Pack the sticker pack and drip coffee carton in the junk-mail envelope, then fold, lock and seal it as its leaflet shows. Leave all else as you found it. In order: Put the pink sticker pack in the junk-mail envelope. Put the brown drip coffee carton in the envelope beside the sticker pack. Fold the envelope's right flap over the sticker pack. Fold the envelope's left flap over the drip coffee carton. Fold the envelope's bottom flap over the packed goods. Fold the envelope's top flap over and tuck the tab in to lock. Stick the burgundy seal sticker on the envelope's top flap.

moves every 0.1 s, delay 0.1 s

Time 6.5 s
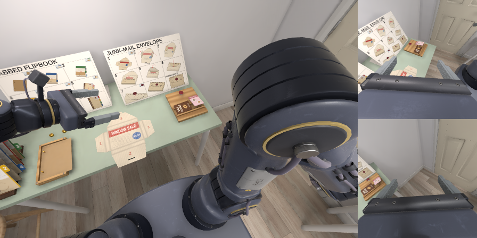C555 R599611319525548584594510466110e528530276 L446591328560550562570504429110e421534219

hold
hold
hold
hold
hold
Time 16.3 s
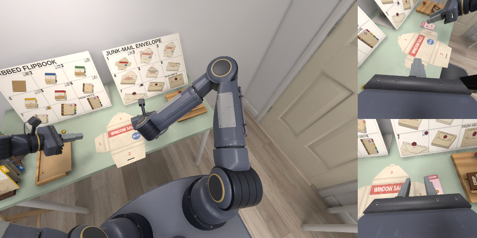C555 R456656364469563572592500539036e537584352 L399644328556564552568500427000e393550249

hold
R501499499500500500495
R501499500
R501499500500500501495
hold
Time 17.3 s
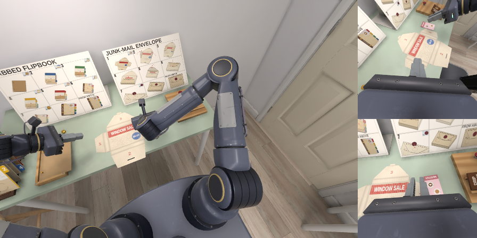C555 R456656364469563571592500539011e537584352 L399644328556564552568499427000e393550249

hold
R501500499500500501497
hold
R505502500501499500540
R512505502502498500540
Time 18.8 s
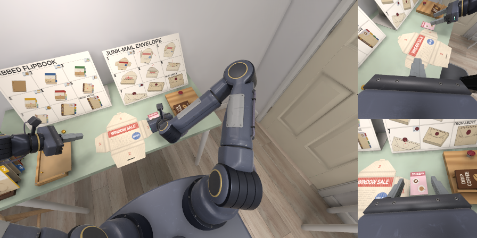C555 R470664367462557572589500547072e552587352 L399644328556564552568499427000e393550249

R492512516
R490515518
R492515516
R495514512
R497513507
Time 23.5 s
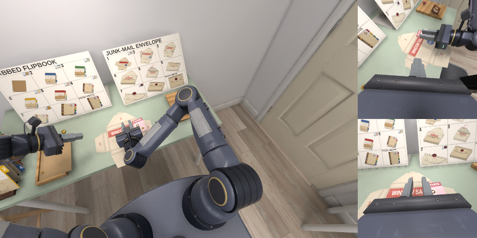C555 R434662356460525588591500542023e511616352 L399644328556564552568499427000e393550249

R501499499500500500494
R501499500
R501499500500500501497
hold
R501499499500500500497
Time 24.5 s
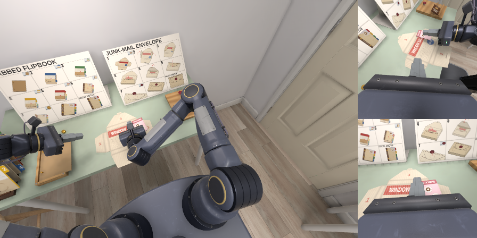C555 R440662356459536584590500544000e519613355 L399644328556564552568499427000e393550249

R527501498485496492540
R521501498488497494540
R512500498494499497536
hold
hold
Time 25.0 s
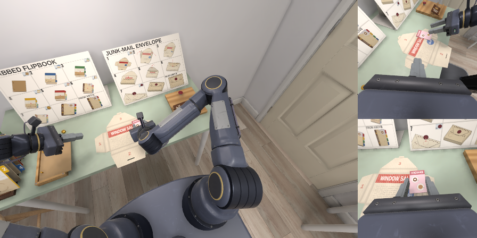C555 R451663355460558571587500549050e535607357 L399644328556564552568500427000e392550249

hold
hold
hold
R497506505500500500496
R493513511
R492516512
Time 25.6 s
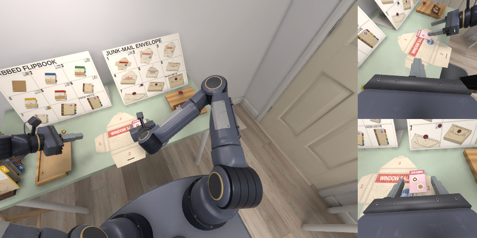C555 R451664356460558571587500549072e535607357 L399644328556564552568500427000e393550249

R494515510
R495514507
R498511505
R499508502
R501505500
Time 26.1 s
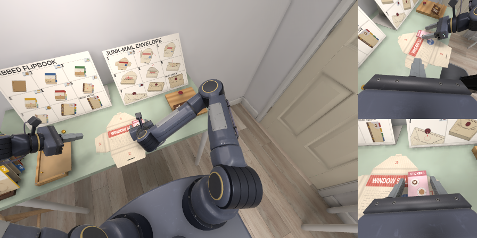C555 R447672361460558571587500549068e534612357 L399644328556564552568500427000e393550249

hold
R501500500
hold
R501499500500500500495
hold
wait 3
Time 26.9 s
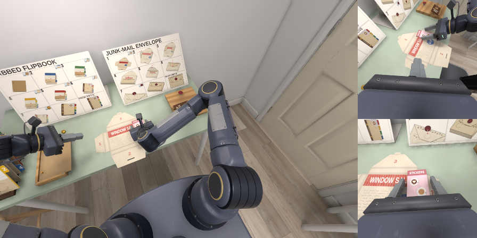C555 R447674361460558571587500549068e534613357 L399644328556564552568499427000e393550249

R500500499501500501495
hold
R501500499500500500495
hold
R501499499500500500495
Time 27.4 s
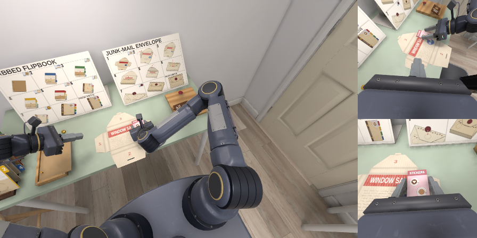C555 R447674361460557572587500549057e533613357 L399644328556564552568500427000e393550249

hold
hold
R501500500500500500504
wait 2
R497493495500502500500
R492487489500504500500
R484489481500506500500
R481496477500507500500
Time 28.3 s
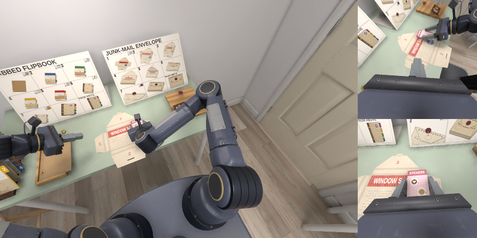C555 R445671359462557573589500546057e530613356 L399644328556564552568500427000e393550249

R484504480500505500500
R491508488
R497508495500501500500
R500504499500500500510
R501501499500500500508
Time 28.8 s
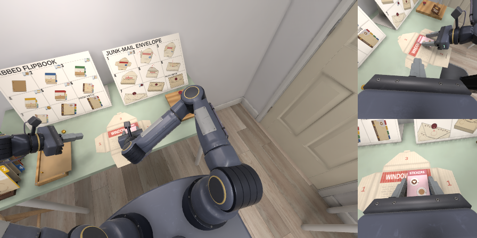C555 R439673351468557575592500539057e516617354 L399644328556564552568499427000e393550249

hold
hold
hold
hold
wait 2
R501488500
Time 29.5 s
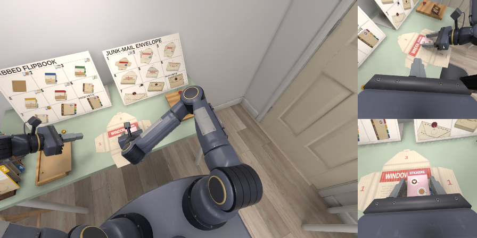C555 R439674351468558575592500539065e516617354 L399644328556564552568499427000e393550249

R503476501500500501539
R511467503501500501500
R521467507502500501500
R534476512502500501500
R542489515502500501500
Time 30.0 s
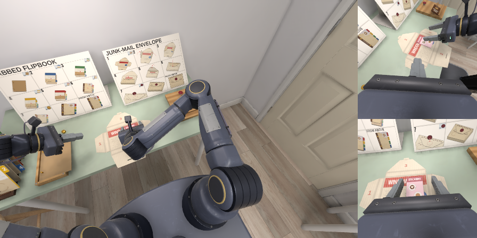C555 R443661353467556576592500540082e522609355 L399644328556564552568499427000e393550249

R546494517502500501500
R547495518503500501500e555491499
R547496517e558492495
R546497516502500500500
R547496517503500501500
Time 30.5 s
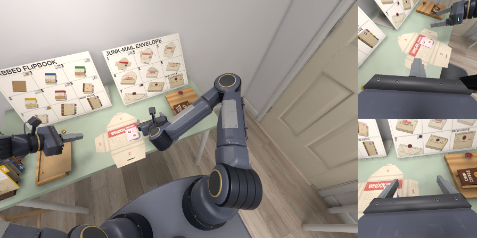C555 R466658362466553578592500540104e550603356 L399644328556564552568499427000e392550249

R547496517
R546496517502500501500
R546496517503500501500
R545496516
R544496515502500501500
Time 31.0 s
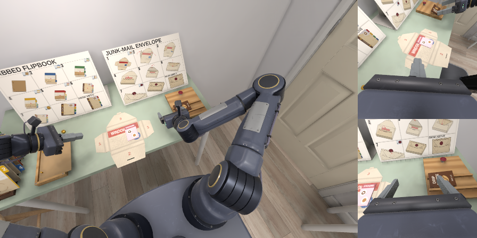C555 R491656371465549580592500540104e580595343 L399644328556564552568499427000e392550249

R539496514502499501500
R531497511
R518498506501500500500
R507499502
hold
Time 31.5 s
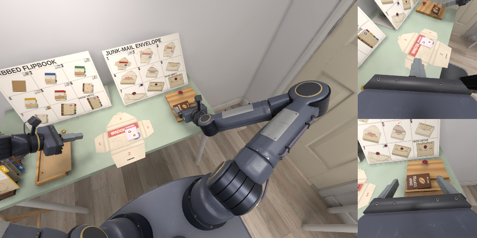C555 R508654378464546581591500541104e597587327 L399644328556564552568500427000e392550249

hold
hold
hold
R501499499
hold
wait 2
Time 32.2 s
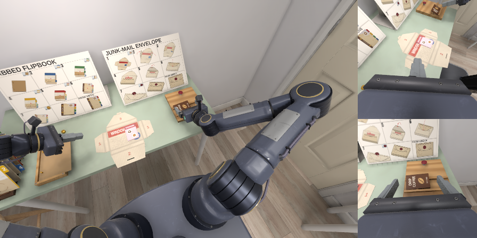C555 R509654378464546581591500541104e597587327 L399644328556564552568500427000e392550249

R496508508500499500500
R492517516
R492522518500499500500
R493521514
R495517510
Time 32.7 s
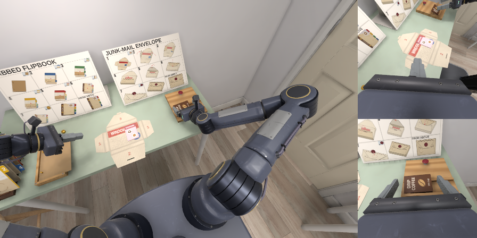C555 R506662384463546580591500542104e596594331 L399644328556564552568500427000e392550249

R497514506
R499509503
R500505501
R500502500
hold
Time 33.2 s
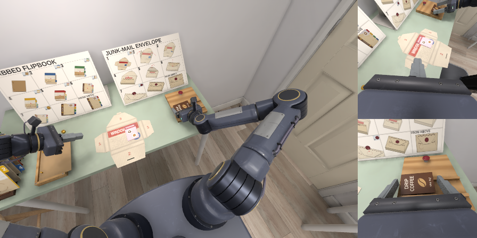C555 R505668387463546581591500542104e595602334 L399644328556564552568500427000e392550249

hold
R500499499500500500495
hold
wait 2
R501499499500500500495
hold
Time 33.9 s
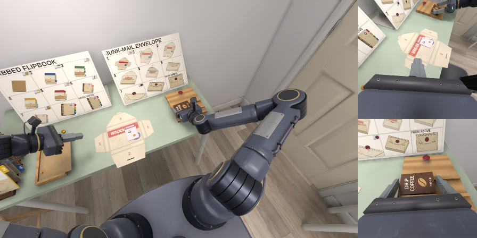C555 R505668387463546580591500542099e594602334 L399644328556564552568500427000e392550249

R500499499500500500495
hold
R500499499500500500495
hold
R500500499501500500495
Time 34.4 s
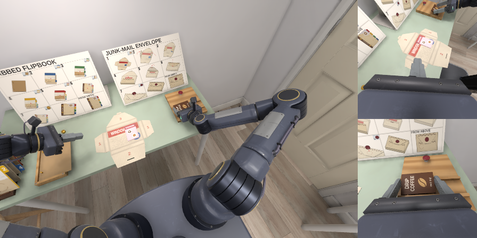C555 R505668387463546580591500542089e594602334 L399644328556564552568500427000e392550249

hold
R501500499500500500504
hold
hold
R499487498
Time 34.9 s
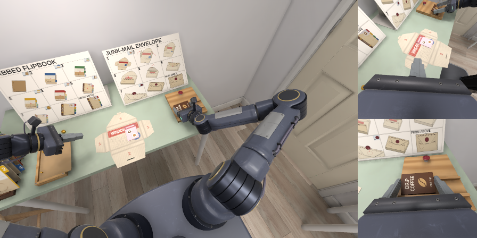C555 R505668387463546581591500542088e595602334 L399644328556564552568500427000e392550249

R496475497500499500500
R487470493499494500500
R478474488498488499500
R471483484498484498500
R468493482498482498500
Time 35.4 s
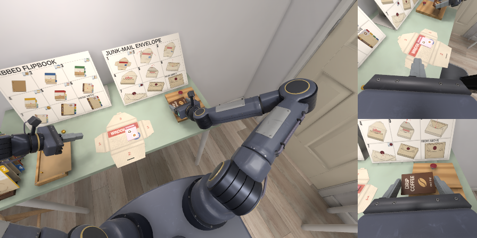C555 R500657385456548576587500550088e592590333 L399644328556564552568500427000e392550249

R468498482498482499500
R468499482498482499500
R467500482498482498500
R467501481498481497500
R467500481498481497500
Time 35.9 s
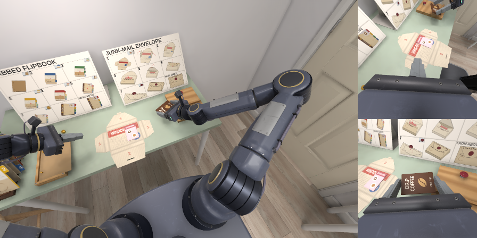C555 R480656374434553554563500578088e586584336 L399644328556564552568500427000e392550249

R468500481498482497500
R467499481498482498500
R467500481498481497500
R468500481499482497500
R468500481499482497500
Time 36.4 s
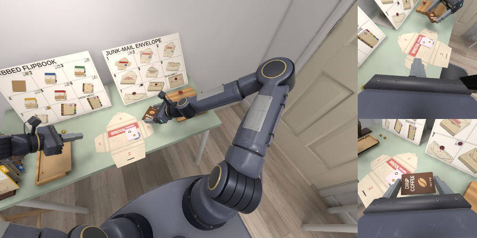C555 R462656364423558527533500594088e573578341 L399644328556564552568500427000e392550249

R468500481499482497500
R469500481500482497500
R468500481500482497500
R468500481500482497500
R468500481500482497500
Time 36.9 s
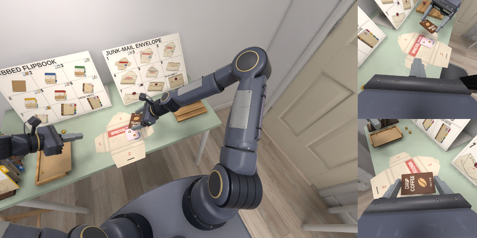C555 R445657355422562500500500600088e553572344 L399644328556564552568500427000e393550249

R468500481501482497500
R469500481501482497500e462502503
R469502481501482497500e462507503
R471510483501486497500
R474518484501490498500
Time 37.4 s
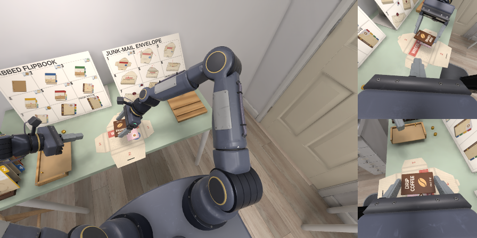C555 R427658345430567475467500594088e532572346 L399644328556564552568499427000e393550249

R483524489
R493525495
R499515499500500501500
R500505499
hold
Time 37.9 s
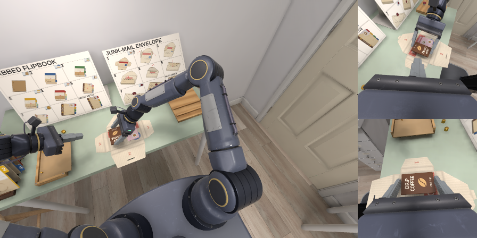C555 R421669341432568471460500592088e522581348 L399644328556564552568499427000e393550249

hold
R501504499
R501509499
R501510499
R500507499
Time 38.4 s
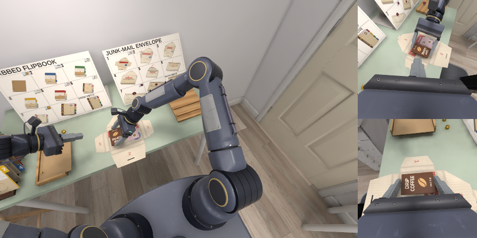C555 R421672341432568471460500592088e521582349 L399644328556564552568499427000e393550249

R500504499
R501503499500500500510
R502502500500500500508
hold
R501499499
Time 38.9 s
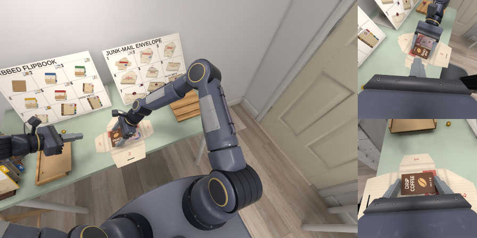C555 R421674341432568471460500592088e521585350 L399644328556564552568499427000e393550249

hold
hold
hold
hold
R501487500
R502475500500501500500 L503500500
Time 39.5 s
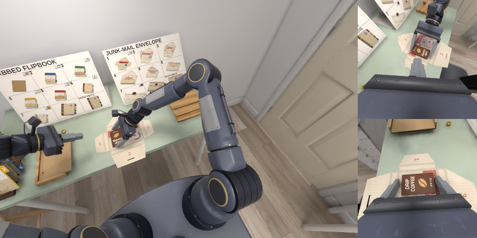C555 R421673341433568471460500592096e521585350 L399644328556564552568499427000e393550249

R505474501501508500500 L512507505500501500500
R509480504501515500460 L522515512500502501500
R515488507501518500460 L531522517499502501500
R520494509502518500460 L537526520499502501500
R521499510502518500500 L538527521499502501500
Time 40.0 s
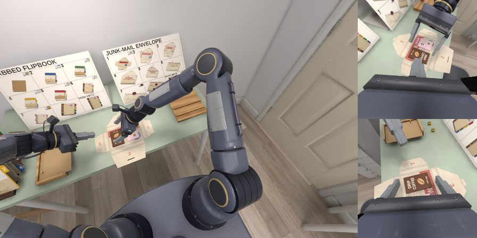C555 R425663343428568487481498598089e526573345 L409652334557565550566499425000e391553255

R521500510501519500460 L538527520500502501500
R521501509501519499460 L532527517500502501500
R521501508502518499460 L526528514500502501500
R521501509502518499460 L515526508500502501500
R521502509501519499460e502494496 L507522503
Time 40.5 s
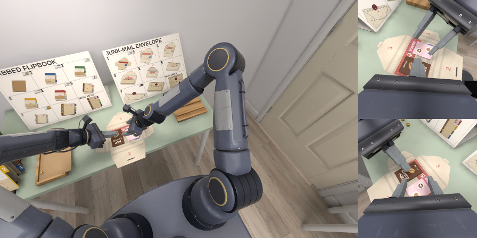C555 R436664348429569514515496599052e533568343 L426667343558566547563499423000e388563269

R521501509501519499460e500494496 L502516500500501501500
R520501509502518499469e498494496 L500509499
R521501509502518499500e496495497
R521502509501519499500e495496497
R521501509501519499500e494496497 L500503499
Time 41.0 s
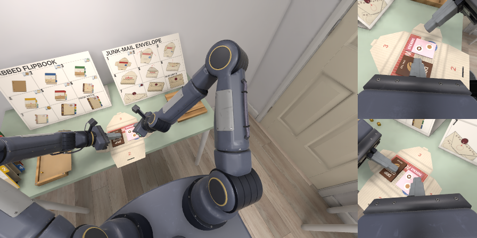C555 R446665353438569536545493589000e533565341 L426672344559566546562500422000e386569273

R521502509501518499500e493497497
R522501510501519498500e493497497
R522501509501519498500e492498498
R521501509501519498500e491499498
R521503509501518499500e491501499
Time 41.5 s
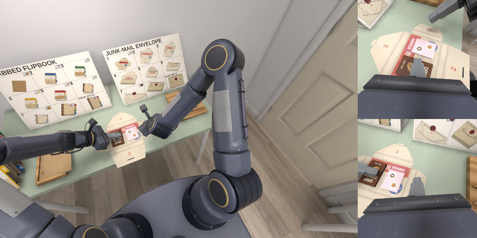C555 R459666359458570558575490566000e530563340 L426672344559566547562500422000e386569273

R520506508501519499500e488505501
R517510506500518498500
R511515504500513498500
R506518503500508499500
R503515501500504500500
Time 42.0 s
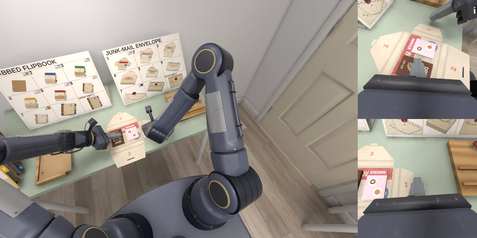C555 R467671363478570568590488542000e524567341 L426672344559566547562500422000e386568273

R501508500
R501503499
hold
hold
R498501498 L500504499
R496500497 L500505499
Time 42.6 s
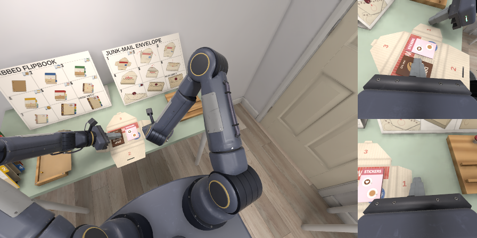C555 R467674363480570568591488539000e521571343 L426672344559566547562500422000e386568273

R493500496
R493500497
R495500498
R497499498
R497498498
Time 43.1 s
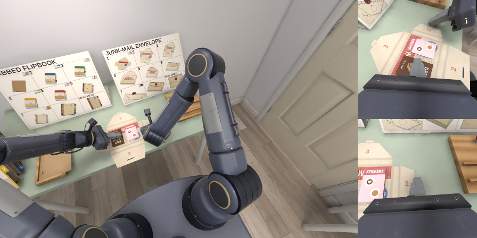C555 R465674362481570569591487539000e519571343 L426672344559566547562500422000e386569273

R497497498
R497494498
R496492498
R495492498
R495491497
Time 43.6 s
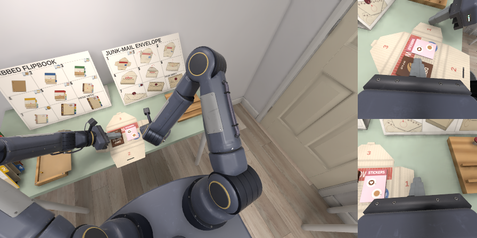C555 R465672362481570568591487539000e519569342 L426672344559566547562500422000e386569273

R494489497
R495490497
R502499500
R510507503
R509511503
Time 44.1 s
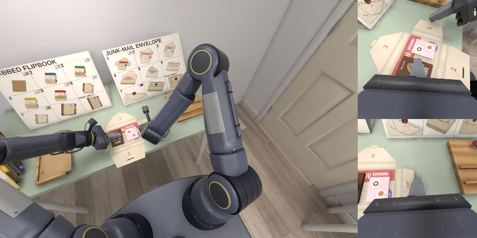C555 R464669362480570568591488539000e521567341 L426672344559566547562500422000e386569273

R503511501
R497507498
R494501497
R493495496
R495492497
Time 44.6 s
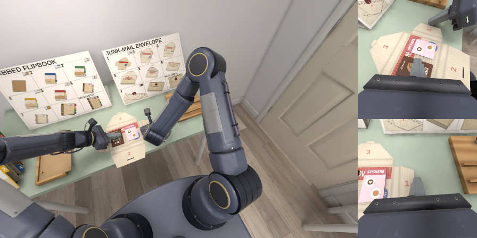C555 R465673362480570568591488539000e520570343 L426672344559566547562500422000e386569273

R493490496
R494490497
R493490496
R492491496
R490490495
